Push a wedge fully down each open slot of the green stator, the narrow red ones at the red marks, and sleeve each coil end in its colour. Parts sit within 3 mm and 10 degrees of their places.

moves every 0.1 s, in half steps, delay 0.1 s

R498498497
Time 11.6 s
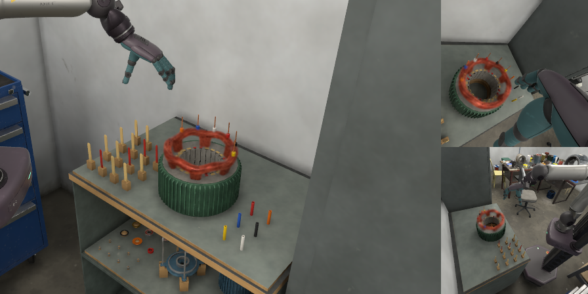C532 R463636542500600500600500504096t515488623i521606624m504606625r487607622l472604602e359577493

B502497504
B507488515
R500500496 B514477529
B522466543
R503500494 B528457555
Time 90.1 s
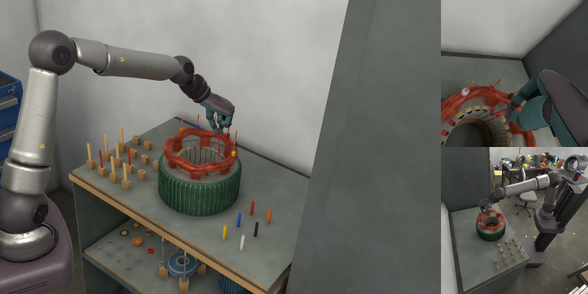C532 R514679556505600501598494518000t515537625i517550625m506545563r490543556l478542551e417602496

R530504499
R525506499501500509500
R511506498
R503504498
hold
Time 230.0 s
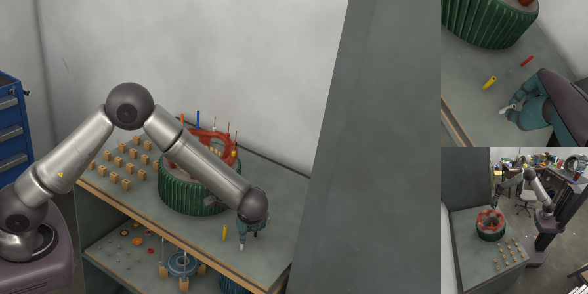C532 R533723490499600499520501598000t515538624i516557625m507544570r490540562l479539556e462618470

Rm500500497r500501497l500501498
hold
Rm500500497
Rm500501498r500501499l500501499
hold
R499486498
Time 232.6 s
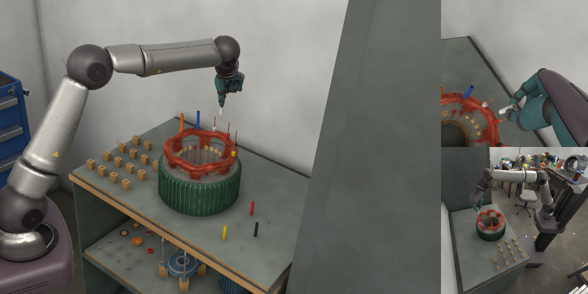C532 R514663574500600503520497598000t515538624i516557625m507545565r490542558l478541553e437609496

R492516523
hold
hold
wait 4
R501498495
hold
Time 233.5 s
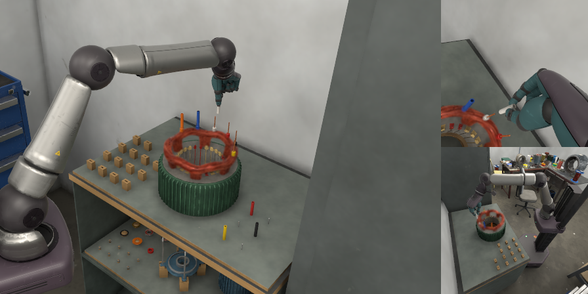C532 R513665577500600504520496598000t515538624i516557625m507545565r490542558l478541553e438610497

hold
hold
R492498493
R486500492
R483502491
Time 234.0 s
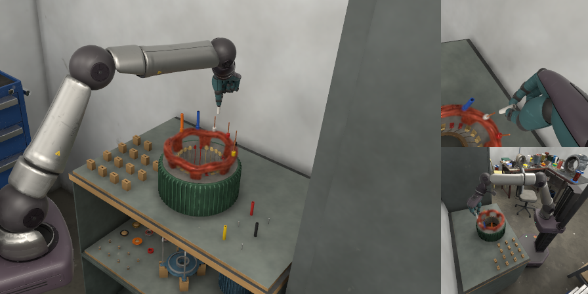C532 R512665576500600504520496598000t515538624i516557625m507545565r490542558l478541553e437609497

R487504494
hold
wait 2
R498500497
R497502495
R498506497
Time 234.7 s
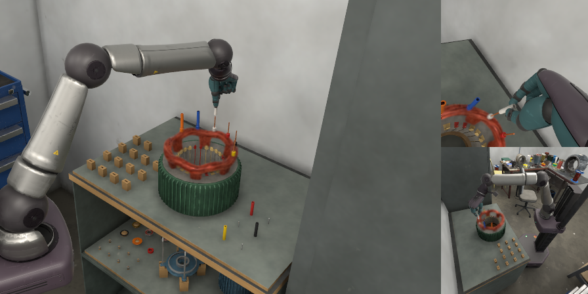C532 R511666576501600504520496598000t515538624i516557625m507545565r490542558l478541553e436608496

R498508497
R499512498
R498514497
hold
R500504496
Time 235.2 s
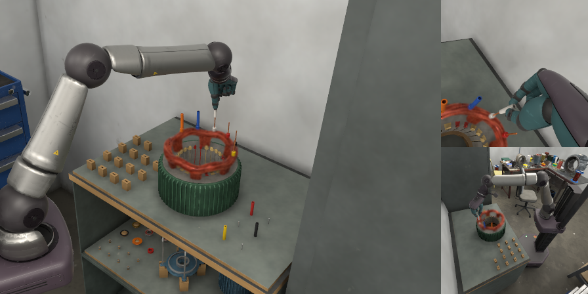C532 R511669576500600504520496598000t515538624i516557625m507545565r490542558l478541553e436608496

hold
hold
hold
R499514498t502508498i501493498
R499528498t503511497i502490497m500500499r500501499l500501499
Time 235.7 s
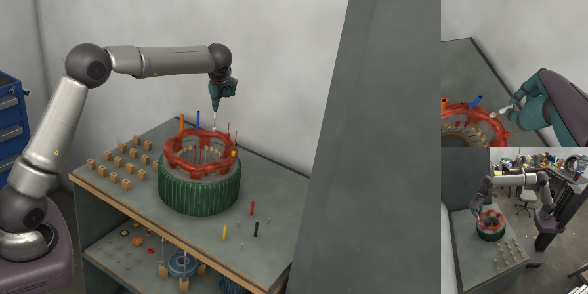C532 R511669576501600504520496598000t515538624i516557625m507545565r490542558l478541553e436608496

R498540497t502512496i502489496m500500498
R498542497
R498536497r500501499l500500499
R498528497
R500518496
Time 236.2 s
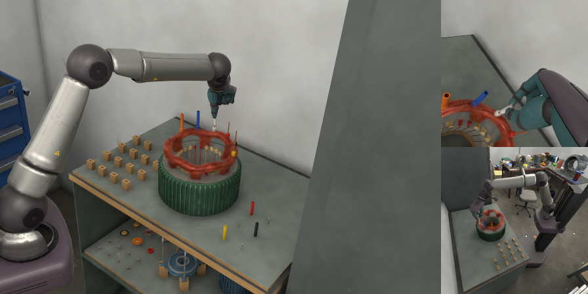C532 R511677576501600504520496598000t516539624i516557625m507545563r490543556l478542551e437609497

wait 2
R498502497t501508497i501491497
R498500497t500503499i500497499
R498498497t500499500i500501500
Rt500497500i500503500
R498496497t500495500i500505500
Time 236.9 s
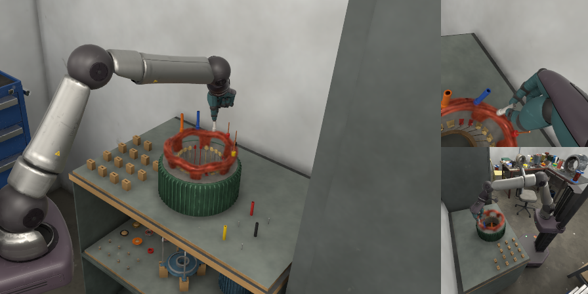C532 R510678576500600504520496598000t515538624i516559625m507545563r490543556l478542551e437609497

R498492497t500492500i499506500m500501503r500498503l501498504
R499474498i499504500m500499504r500499503l500499503
R503458494i499501500m499499508r500498506l501498506
R520446467r500499503l500500503
R541446435r500500502l500500503
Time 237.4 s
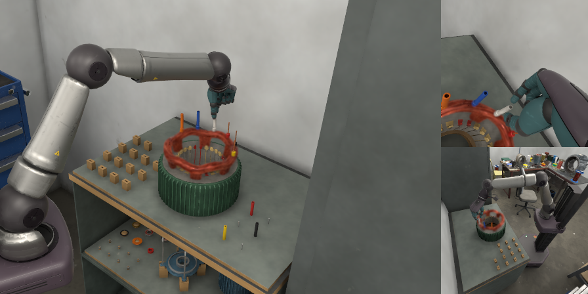C532 R511673575500600504520496598009t515530624i515565625m506543569r490541561l478540556e436609496

R566462398498500501500m500500502r500500502l500500502e524500470
R579484376m500500502e535504468
R584514366m500500502r500500502e544510468
R583536367498500501500m500500502r500500502l501500501
R578566374m500500502l501500501
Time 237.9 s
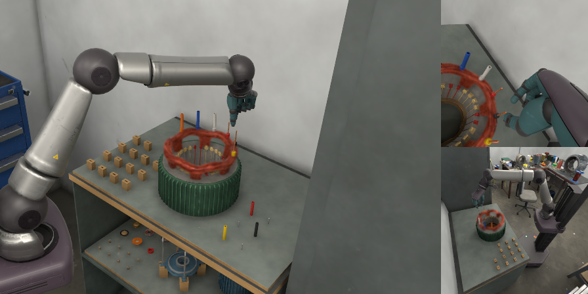C532 R526669552500600503520497598009t515530624i515564625m506543573r490541564l478539558e442608490

R570588388498500501500
R559614406497500499500r500499501
R547630425497500499500
R533646444
R522648462498500501500e553550504
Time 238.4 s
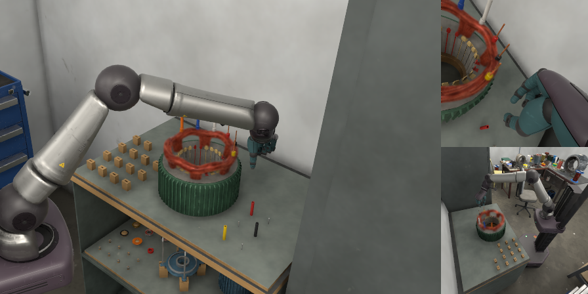C532 R541695530500600501520499598009t515530624i515564625m506543574r490540566l479539559e457616483

R510628478
R505598488497502499500
R499556494
hold
hold
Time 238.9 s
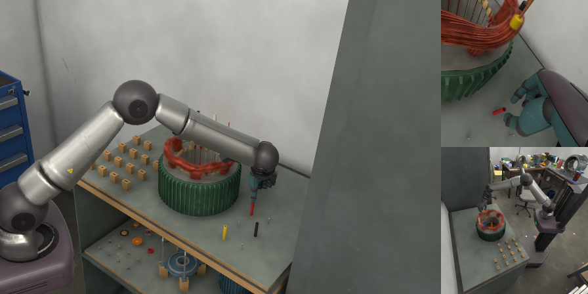C532 R542715527499600500521500598009t515530624i515564625m506543574r490540566l479539559e463623484

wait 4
R498498501
hold
hold
hold
R497514499500498500500
R498530501
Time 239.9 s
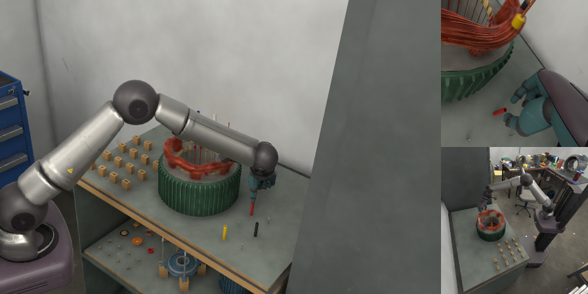C532 R542715527500600500521500598009t515530624i515564625m506543574r490540566l479539559e463623485

R498538501
R500534500t500504500i500496500
R499526498
R499518498i501496500
Rt500503500i501496500
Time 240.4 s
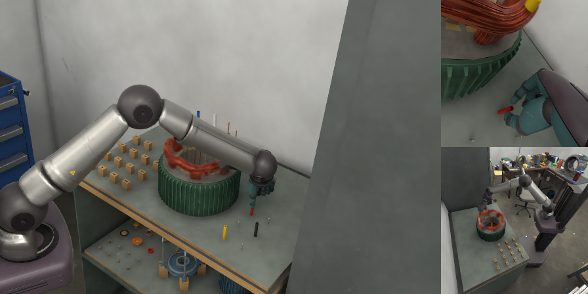C532 R542723527499600500520501598004t515533624i515561625m506543574r490540566l479539559e466626485

R499502498502500499500t500503500i501496500
Ri500496500
Rt500503500i500496500
Rt500499500i499500500
Rt500503499i500496498m500500499
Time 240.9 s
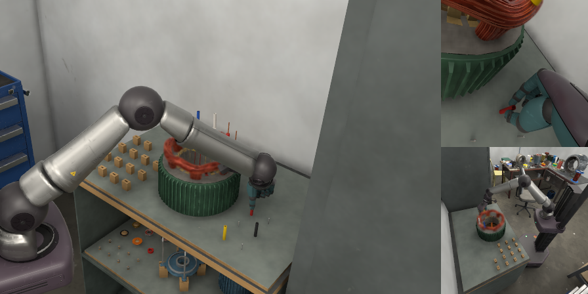C532 R542723527500600500520500598000t515535624i516557626m506543574r490540566l479539559e466626484

Rt500506498i501494497m500500497r500500497l500500497
R499496498i501494498
R499476498t501507498m500500497r500500497l501500497
R500450500m500500497r500500497l501501498
R498416501m500500497l501501498
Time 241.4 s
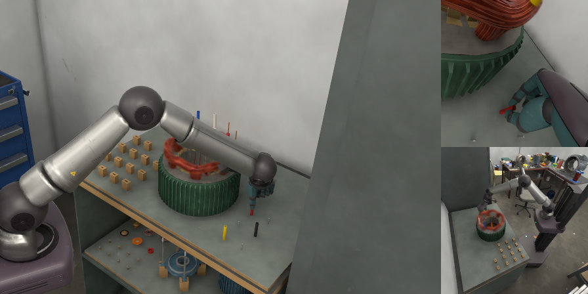C532 R542721527500600500520500598000t515536624i516556625m506544571r490540562l479539556e465625484

R494394506m500500497r500500497l500500498
R490372515m500500497r500501497l500500498e458460503
R487358526e454460508
R480352542502500499500m500500497l500501498e453464511
R473356553e456468512
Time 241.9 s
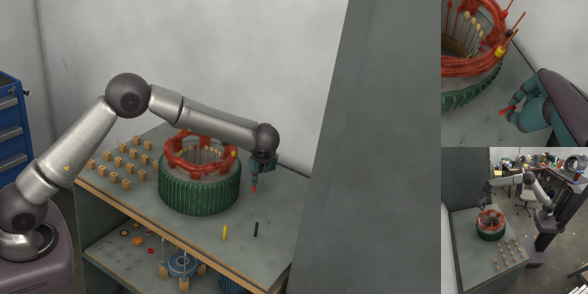C532 R541699530500600500520500598000t515536624i516556625m506544567r490541559l479540553e458618484

R466366568503500501500m500501498r500501499e459476517
R461374580
R455388595502500499500
R449404608502500499500
R444430615
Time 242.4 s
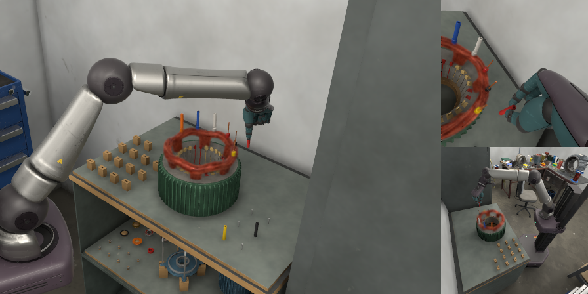C532 R534670546500600502520498598000t515536624i516556625m506545565r490542558l478541552e449612488

R444460615
R457498589502500499500
R474522554
R489524520
hold
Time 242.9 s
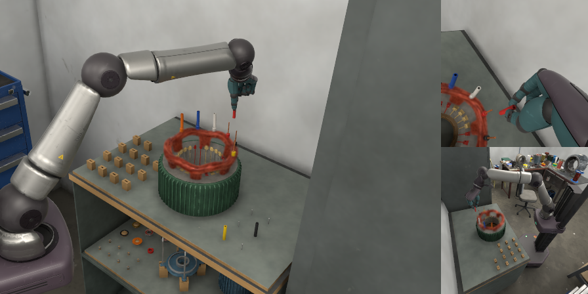C532 R524664568501600502520498598000t515536624i516556625m506545565r490542558l478541552e444613496

hold
hold
R498498497
R498498497501500502500
R493500495501500506500
R488502495502500508500
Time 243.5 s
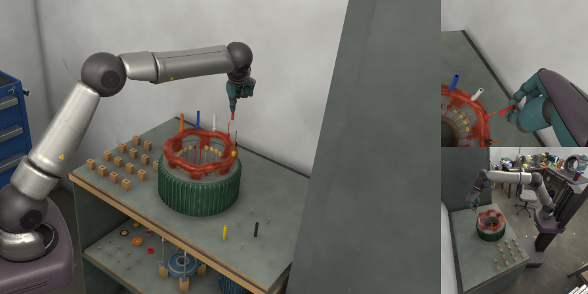C532 R523665569501600503520497598000t515536624i516556625m506545565r490542558l478541552e444613496

R488504495
R491504496
R494502497501500502500
hold
R498498497
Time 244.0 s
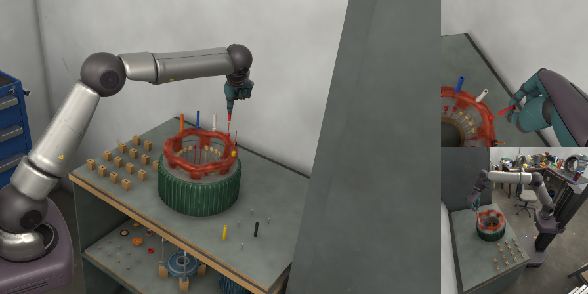C532 R521666568497600504520497598000t515536624i516556625m506545565r490542558l478541552e444612495

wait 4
R500498496
hold
hold
R500504496
R500510496
R500516496
R500516496
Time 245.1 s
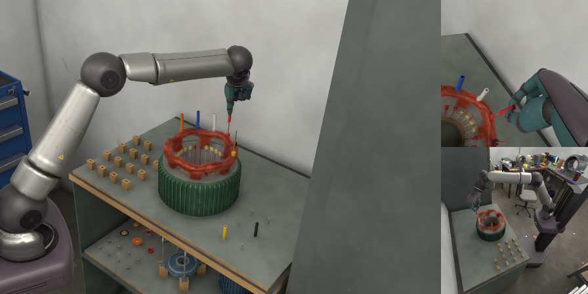C532 R522668568497600504520497598000t515536624i516556625m506545565r490542558l478541552e444612495

R498512497
hold
hold
hold
R499514498t501507498i501493498
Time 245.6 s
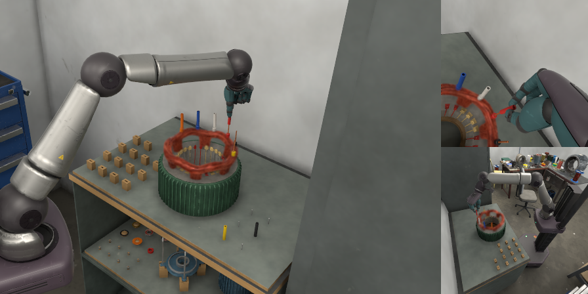C532 R521669568497600504520497598000t515536624i516556625m506545565r490542558l478541552e444612495

R500528496t502510497i502490496m500500499r499501499e502506511
R500538496t502511497i502489496l500501499
R498540497
R498536497m500500499r500501499
R498530497
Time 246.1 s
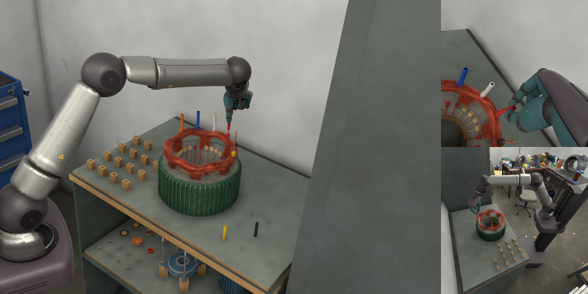C532 R521676568497600504520497598000t515537624i517555625m506545564r490543557l478542551e444613496

R500520496
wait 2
R500502496t501508497i501492497
Rt500503499i500497499
R500500496t500499500i500501500
R500498496t500497500i500503500
Rt500495500i500505500
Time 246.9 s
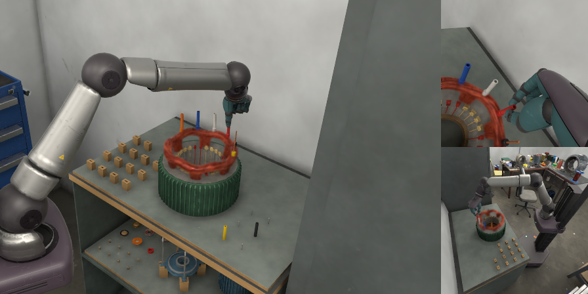C532 R521678568497600504520497598000t515536624i516557625m507545563r490543556l478542551e444613496

R500494496t500494500i499507500m500498503r500498503l501498502
R500488496m500497505r500499503l500499503
R500476496i499503500m500499507r500498506l501498506
R502456487l500499503
R507438475m500500504l501498503
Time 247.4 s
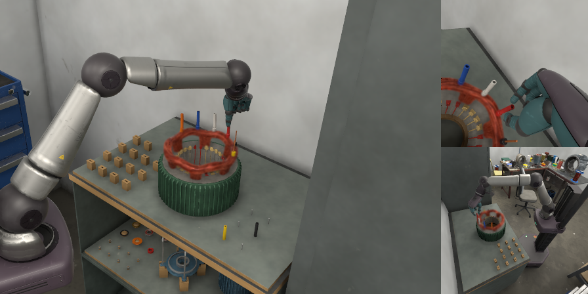C532 R521674567497600504520497598009t515530624i515564625m507543570r490541562l478540556e444613495

R520450435499500498500m500500502r500500502l501499503
R535480397m500500502r500500502
R546516367497500499500m500500502r500500502
R549540361r500500502
R547556365497500499500m500501502l500500501e525502463
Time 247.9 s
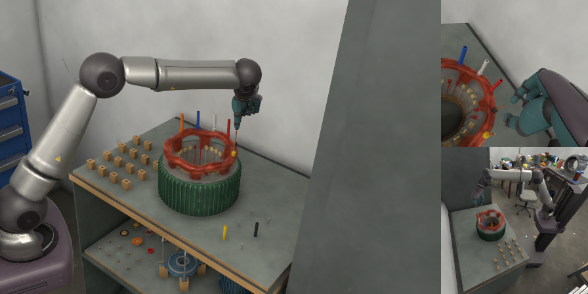C532 R529671547498600503520498598009t515530624i515564625m507542573r490541565l479539559e446610487

R544568368e529508467
R543576374497500499500
R542584377
R539592383498500497500
R537602391498500497500
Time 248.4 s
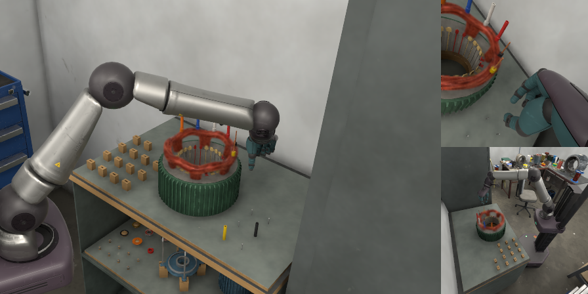C532 R539689519498600501520499598009t515530624i515564625m507543574r490541566l479539560e454613479

R531612406
R527618422497500499500
R517606449e546540492
R508582470e532532500
R500548488499500498500
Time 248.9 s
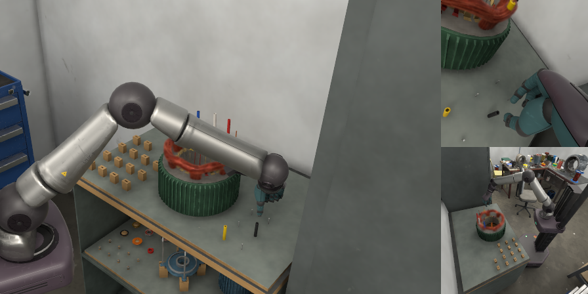C532 R544711504499600500520500598009t515530624i515564625m507543574r490541566l479539560e463619474

hold
R499504498
hold
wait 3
R497498502
hold
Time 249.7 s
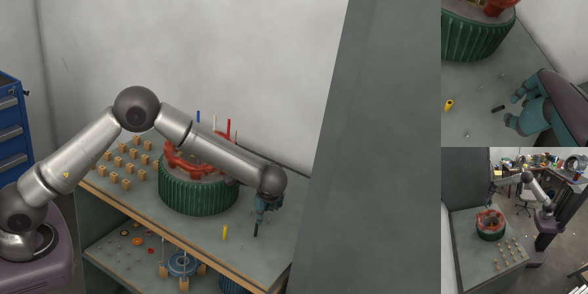C532 R545715503500600500520500598009t515530624i515564625m507543574r490541566l479539560e465622475

hold
hold
hold
R495508503
R491520505
R491534505
